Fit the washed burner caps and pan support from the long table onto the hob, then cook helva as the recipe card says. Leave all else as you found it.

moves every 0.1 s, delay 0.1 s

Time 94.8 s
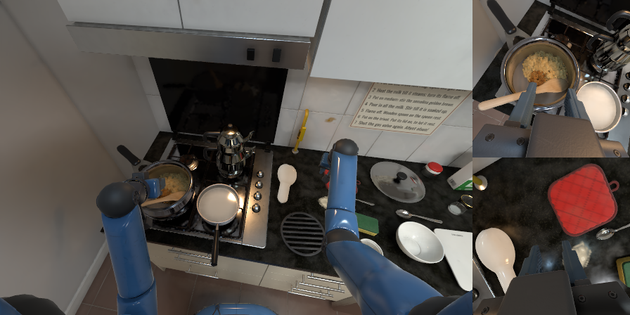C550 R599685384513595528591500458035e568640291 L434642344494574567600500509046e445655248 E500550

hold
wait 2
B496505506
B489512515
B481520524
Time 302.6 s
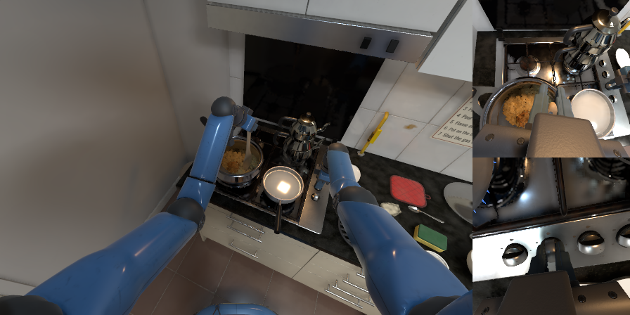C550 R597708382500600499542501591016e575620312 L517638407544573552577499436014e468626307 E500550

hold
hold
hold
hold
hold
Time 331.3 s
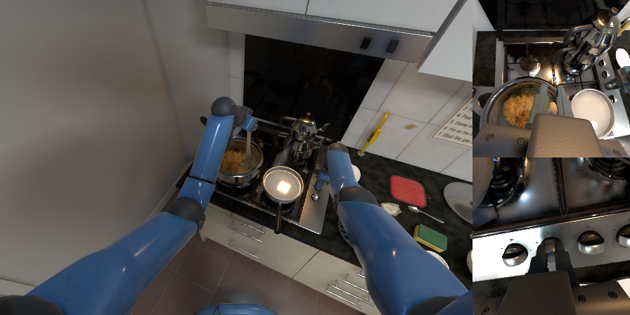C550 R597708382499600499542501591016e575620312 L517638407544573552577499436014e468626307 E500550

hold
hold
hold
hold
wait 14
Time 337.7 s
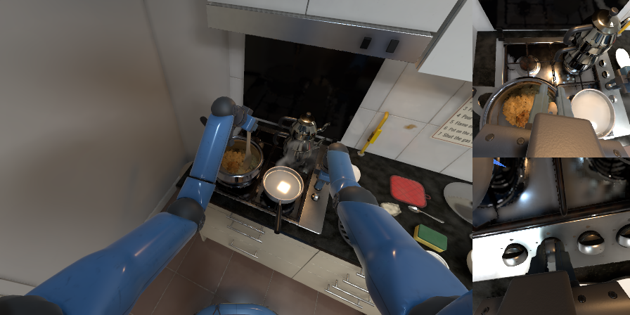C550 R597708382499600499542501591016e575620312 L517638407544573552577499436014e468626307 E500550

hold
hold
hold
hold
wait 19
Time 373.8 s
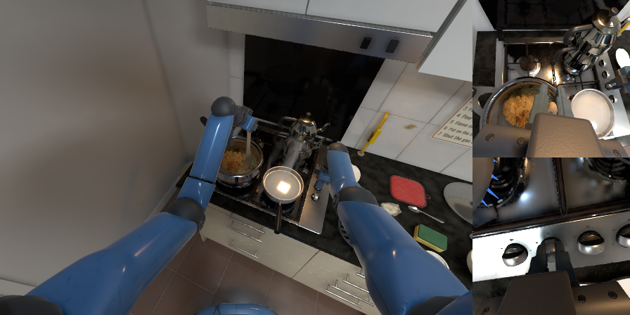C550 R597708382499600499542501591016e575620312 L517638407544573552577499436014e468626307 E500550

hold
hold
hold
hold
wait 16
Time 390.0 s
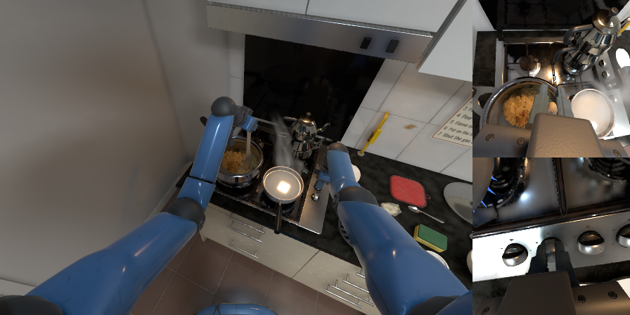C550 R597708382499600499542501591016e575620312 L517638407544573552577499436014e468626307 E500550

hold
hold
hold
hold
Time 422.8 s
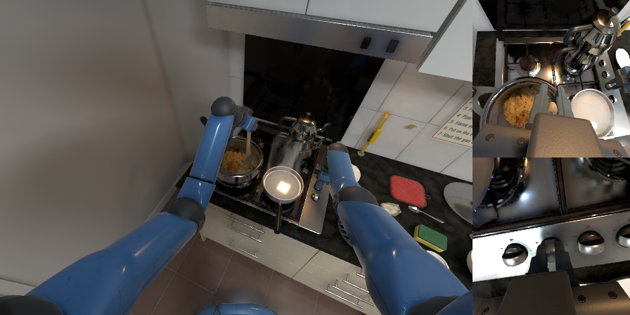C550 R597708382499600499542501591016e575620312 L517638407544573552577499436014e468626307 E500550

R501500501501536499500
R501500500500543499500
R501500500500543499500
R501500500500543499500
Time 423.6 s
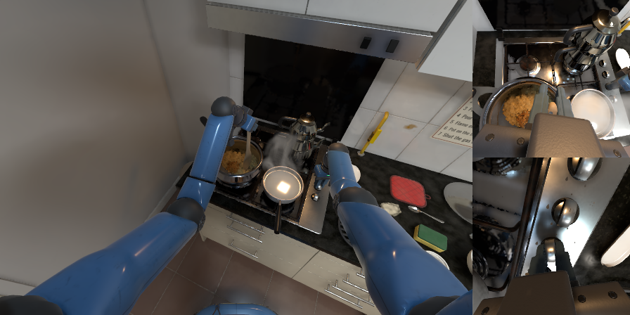C550 R597708382499600500600501491016e575620311 L517638407544574552577499436014e468626307 E500550

R500500500500540499500
R500500500500525499500
hold
R499500500500503500500
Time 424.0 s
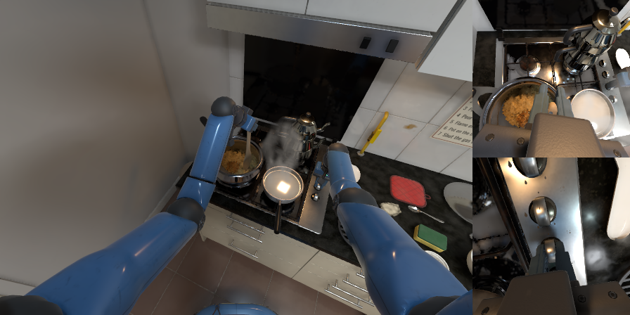C550 R597708382500600500590500456017e575621311 L517638407544574552577500436014e468626307 E500550

L500500500
hold
hold
R499500500500502500518
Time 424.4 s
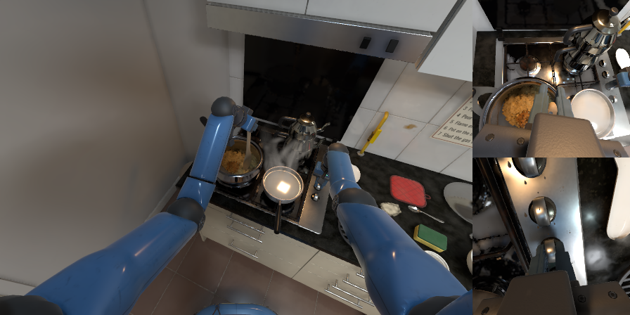C550 R597708382500600500590500456017e575621311 L517638407544574552577500436014e468626307 E500550

hold
hold
hold
hold
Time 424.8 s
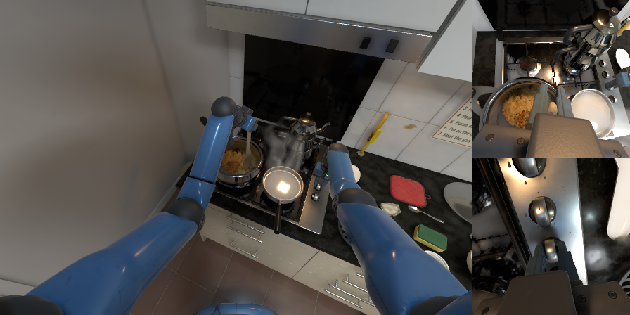C550 R597708382500600500589500455035e575621311 L517638407544574552577499436014e468626307 E500550

hold
hold
hold
hold
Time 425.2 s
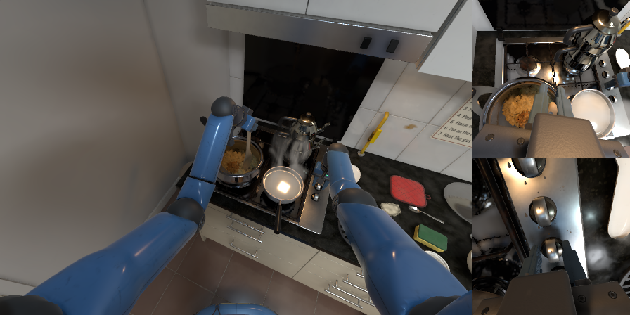C550 R597708382500600500589500454035e575621311 L517638407544574552577499436014e468626307 E500550

R500487499500498500500
R499477497500497500500
R495481489500497500500
R491490480
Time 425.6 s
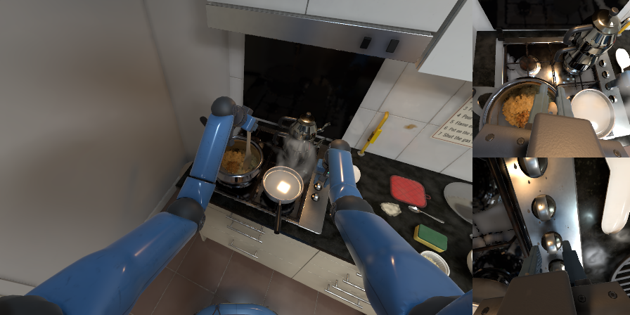C550 R596702380500600500590500457035e573628305 L517638407544574552577499436014e468626306 E500550

R488497474
R488501473
R490508479
R493515486
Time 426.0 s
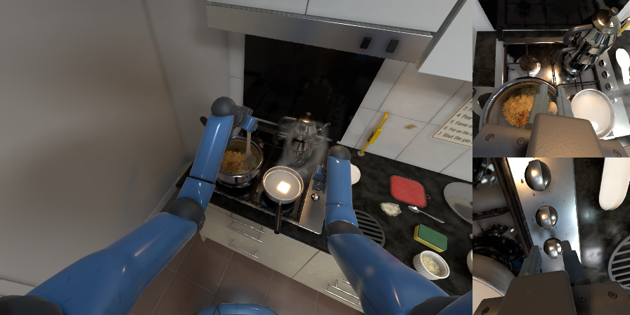C550 R591702370500600500591500458035e569638293 L517638407544574552577500436014e468626307 E500550

R497517493
R499515498
R500508500
R500503500
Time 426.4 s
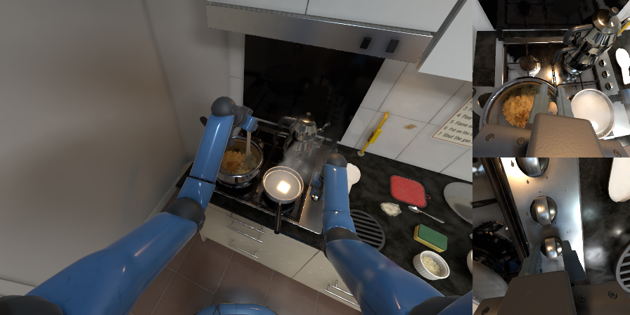C550 R590708368500600500591500458035e568639292 L517638406544574551577499436014e468626306 E500550

hold
hold
hold
R500499500500500500466
hold
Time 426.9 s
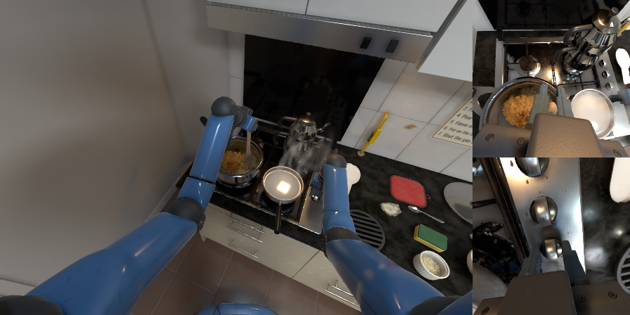C550 R591708368500600500591500458035e568639292 L517638407544574552577499436014e468626307 E500550

hold
hold
hold
hold
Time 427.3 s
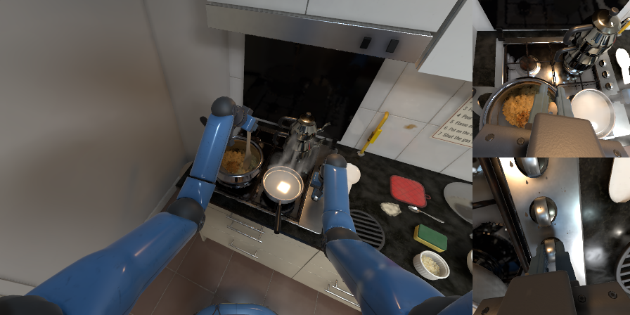C550 R591708368500600500591500458016e568639292 L517638407544574552577500436014e468626307 E500550

hold
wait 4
R499500500500479500500
R499500500500458500500
R499500500500451500500
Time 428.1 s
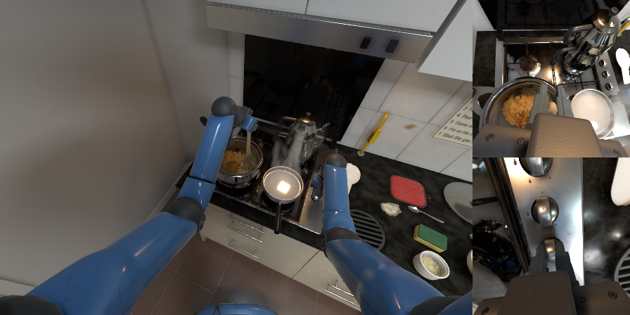C550 R591708368500600500598500478016e568639292 L517638407544574552577500436014e468626307 E500550

R500500500500451500500
R500500500500450500500
R500500500500450500500
R500500500500451500500
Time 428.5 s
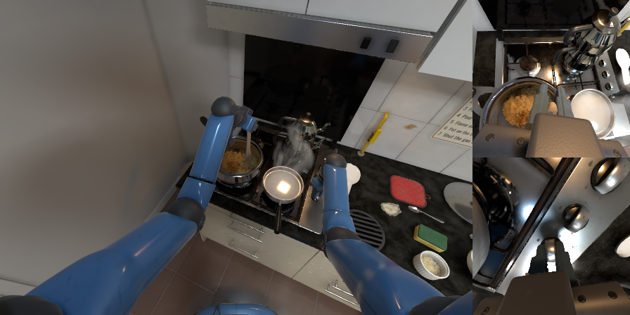C550 R591708368500600500586500551016e568639292 L518638407544574552577499436014e468626307 E500550

R501500500500451500500
R501500500500450500500
R501500500500450500500
R501500501500451500500
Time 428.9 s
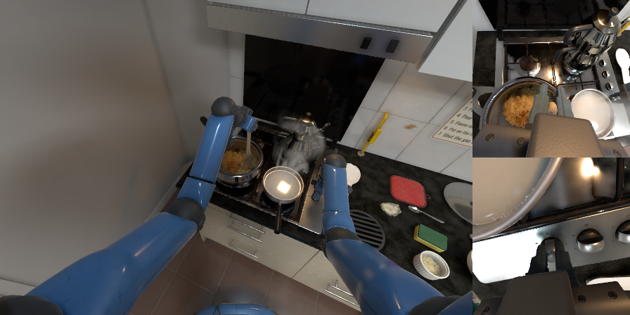C550 R590708368500600500529500596016e568639292 L518638407544573552577499436014e468626307 E500550

R501500501500451500500
R501500501500450500500
R502500502500453500500
R501500502500471500500
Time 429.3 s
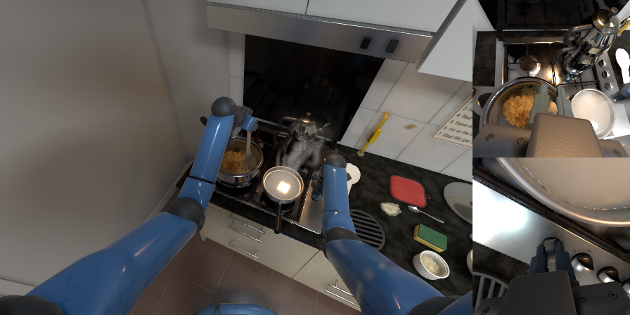C550 R590708368500600500456500590016e568639292 L518638407544573552577500436014e468626307 E500550

hold
hold
hold
hold
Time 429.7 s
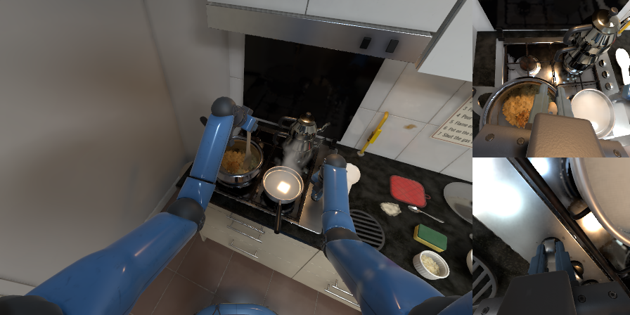C550 R590708368500600500442500581016e568639292 L518638407544573552577500436014e468626307 E500550

hold
R501500502501500499526 L506500506
L509500513
R501500502500500500500 L499500522500500501500
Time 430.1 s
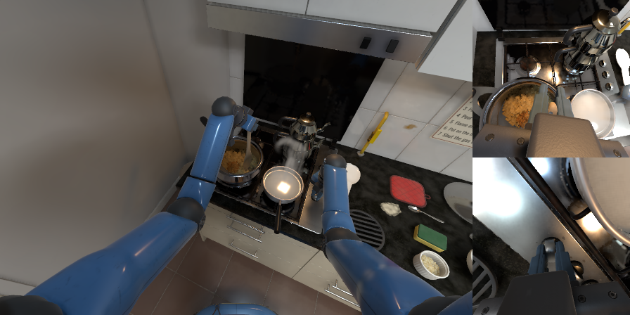C550 R590708368500600500442500581016e568640292 L520638409544574552577499436014e469623309 E500550

L485500529
L474499529
R500497501 L468500524
R499483500 L464499516
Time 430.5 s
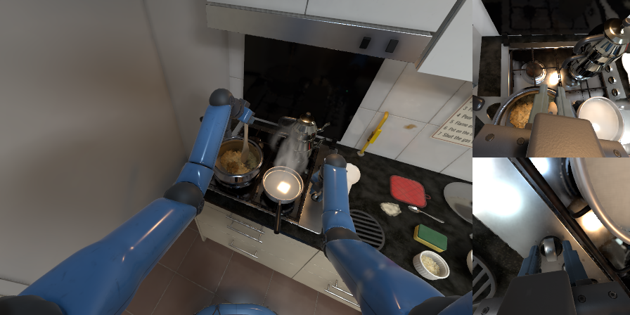C550 R590708368500600500442500581042e568639292 L512638419544574551577499436014e464616316 E500550

R499470499500501500500 L464499508
R497468497500504502500 L467499500
R495474495500508504500 L471499493
R492480494500512506500 L477500485
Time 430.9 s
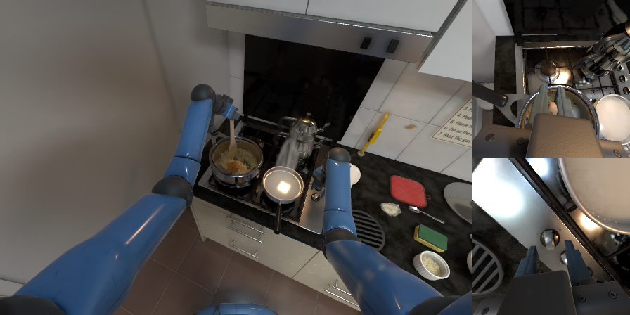C550 R590697368498600500445499584042e568640291 L497638422544574552577500436014e458618316 E500550

R490484494500514508500 L484501479
R490487493500516509500 L493500475
R490487492501516509500 L500499473
R489487492501516508500 L509500472
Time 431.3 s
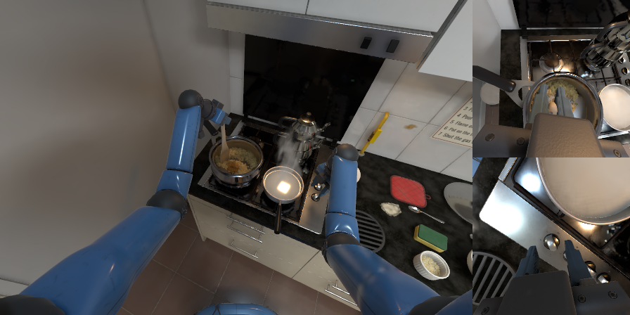C550 R585690365487599502466493594042e569642287 L491638413543574552577500436014e456627308 E500550

R489487493500516508500 L515500473
R489487494500516509500 L520499477
R489487494500516509500 L523500483
R489488493500516509500 L524501490
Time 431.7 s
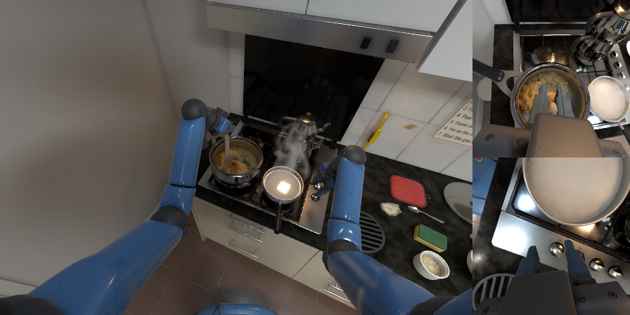C550 R580684362475597508491489599042e568644283 L498638402543574552577501436014e459632302 E500550

R490487494500516509500 L523500496
R490487494500516509500 L519499501
R490487494501516508500 L516499504
R489488494501516508500 L511499508
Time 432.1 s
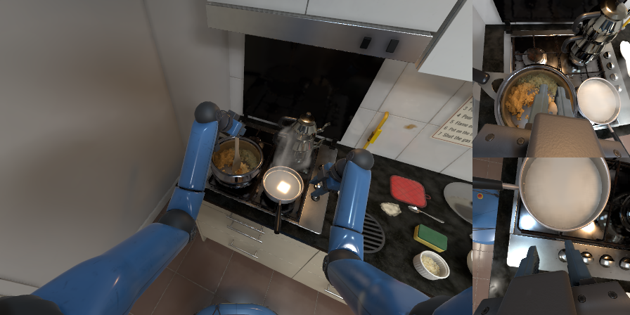C550 R575678359465592517520489597042e567647277 L508638401543574552577500436014e463631302 E500550

R489487494500516509500 L507500510
R490488494500516509500 L503499510
R490490494501516509500 L501499510
R490491494501516509500 L499499511
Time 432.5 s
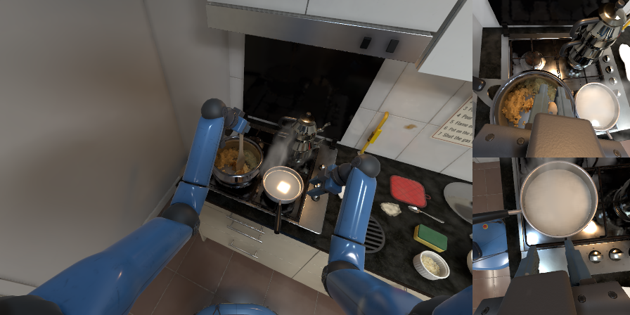C550 R571673357460588526542492591042e566650271 L510638405543574552577500436014e464628306 E500550

R490491494500516509500 L498500510
R491491494500516509500 L497500510
R491492495501516508500 L495499511
R491493495501516508500 L493499512
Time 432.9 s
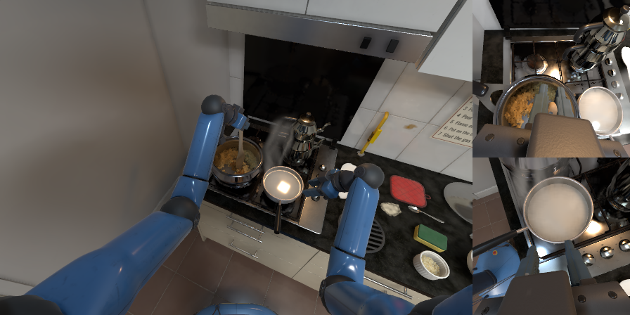C550 R567669354456582537564499577042e563652263 L509638410543574552577500436014e464625309 E500550

R490494494500516509500 L490499513
R491496494500516509500 L486500512
R491497495501516509500 L483500510
R491497495501516508500 L480499508
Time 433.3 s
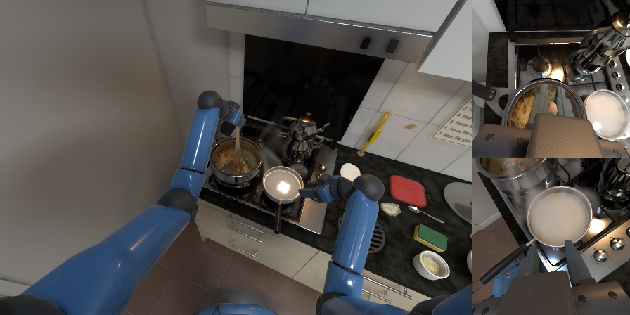C550 R563667352457576549580508559042e559654254 L504638415544574551577500436014e461622312 E500550

R492498494500516508500 L478499504
R492500494500516509500 L478500497
R492502494501516509500 L481500491
R492503494501516508500 L485499485
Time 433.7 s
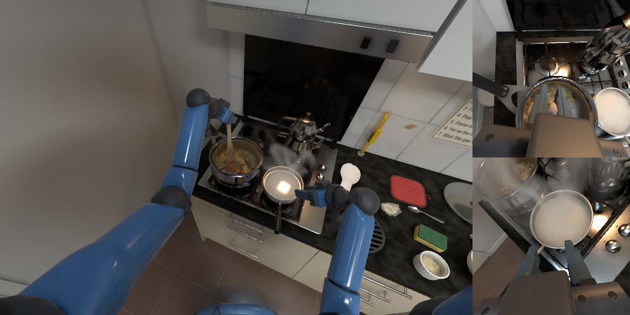C550 R560667349461570560591519538042e554655244 L495638416544574552577500436014e457624311 E500550

R492504494501516508500 L490500479
R493506494501516509500 L499500474
R493507494501516509500 L506499471
R493508494500517508500 L515499471
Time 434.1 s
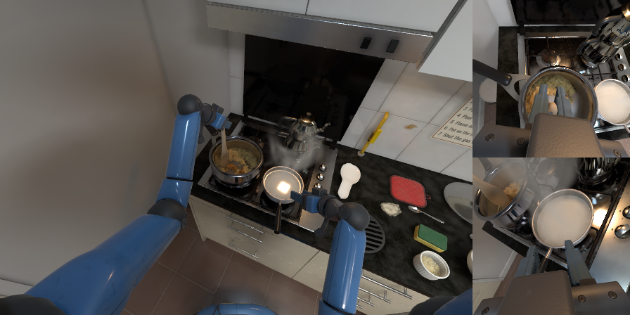C550 R556669347468565569594531515042e551654232 L492638406543574552577501436014e456631304 E500550

R493509493500517508500 L522500473
R493510493501516509500 L528500477
R493510494501516509500 L532500481
R494509494501516508500 L534500489
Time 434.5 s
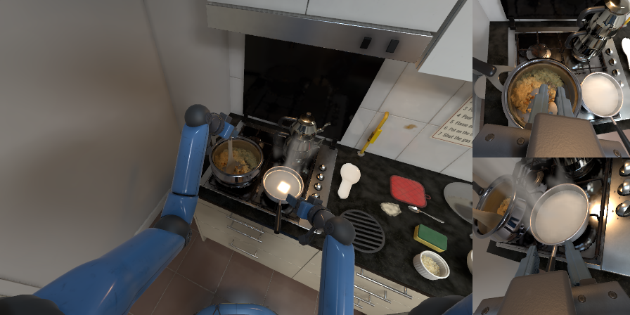C550 R553674344478561576590543491042e550652221 L503638395543574552577500436014e461636298 E500550

R494509494501516508500 L534500496
R493510494500516509500 L531499505
R493509494500515508500 L526500510
R496505496501509505500 L515500508
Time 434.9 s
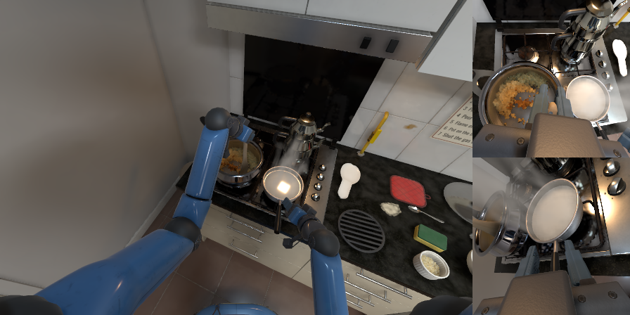C550 R550678342490558581579554471042e553650214 L516638395543574552577500436014e467633299 E500550

hold
hold
hold
hold
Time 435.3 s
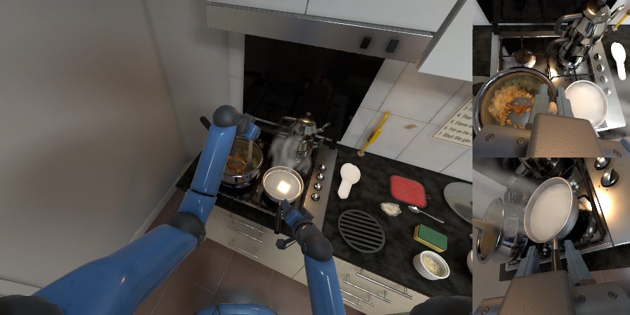C550 R549679341493557582576556467042e554650213 L519638396543574552577500436014e468632300 E500550

R500500500
L500499500
L499499500
hold
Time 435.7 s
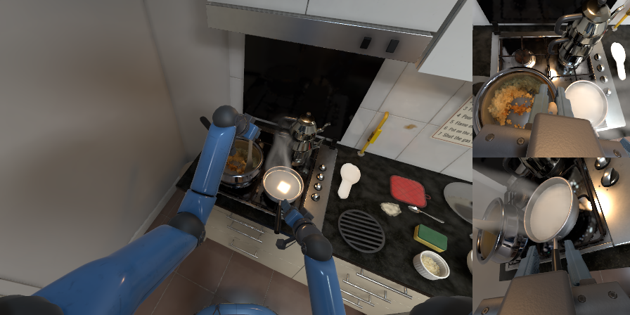C550 R549679341493557582576556467042e554650213 L519638396543574552577500436014e468632300 E500550

hold
hold
hold
L505500511
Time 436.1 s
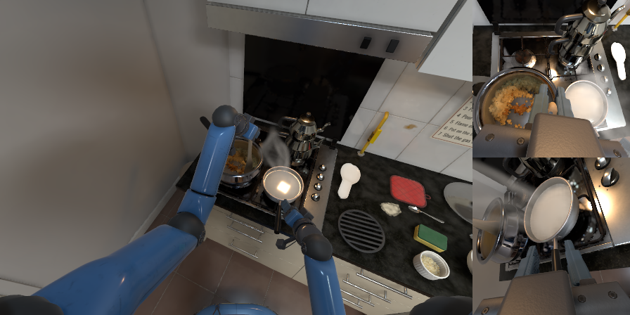C550 R549679341493557582576556467042e554650213 L519638396543574552577500436014e468632300 E500550

L509500523
L505499530
L497500533
L488499533
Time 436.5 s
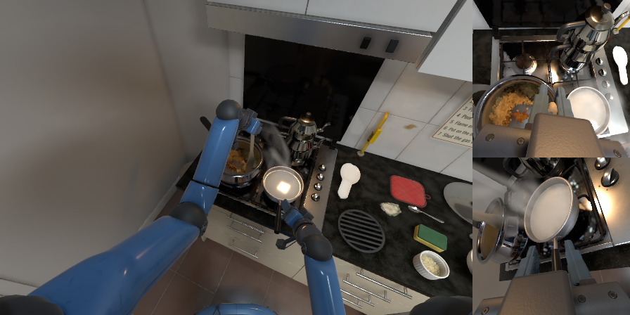C550 R549679341493557582576556467042e554650213 L520638408543574551576500436014e469624308 E500550

L479499532
L472499528
L468499523
L466499517
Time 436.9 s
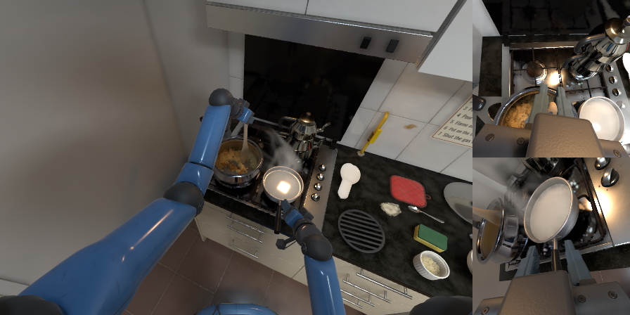C550 R549679341493557582576556467042e554650213 L511638419544574551576500436014e465616316 E500550

L465499511
L466499502
L468499494
L473500486
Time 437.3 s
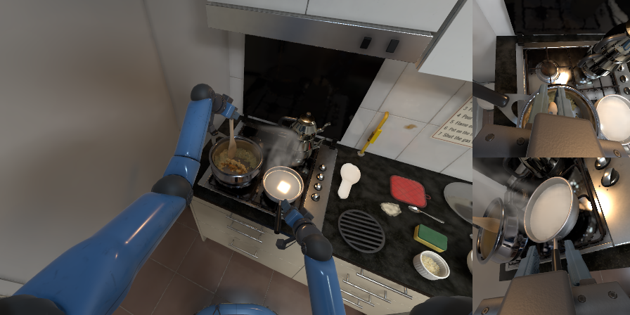C550 R549679341493557582576556467042e554650213 L495638422544574552577500436014e457618316 E500550

L479500480
L487500474
L495500472
L499500482
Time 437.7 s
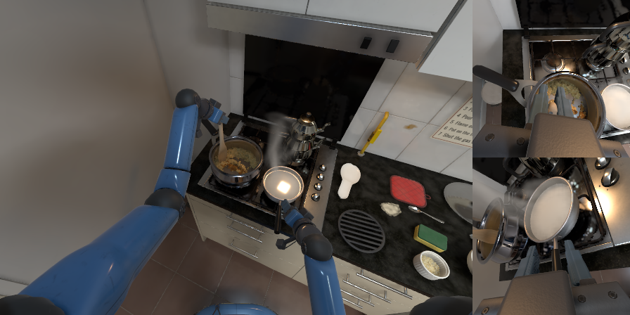C550 R550679341493557582576556467042e554650213 L488638413543574552577500436014e454627309 E500550

L501500494
hold
hold
hold
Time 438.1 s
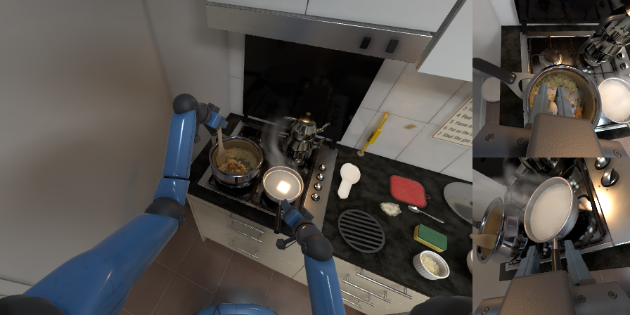C550 R549679341493557582576556467042e554650213 L488638411543574552577500436014e454628308 E500550

hold
hold
hold
hold
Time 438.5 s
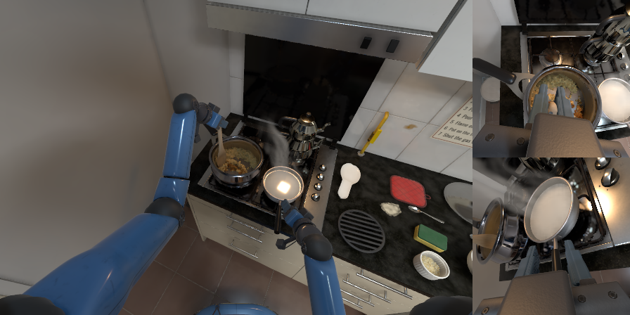C550 R549679341493557582576556467042e554650213 L488638411543574552577500436014e454628308 E500550

hold
hold
hold
hold
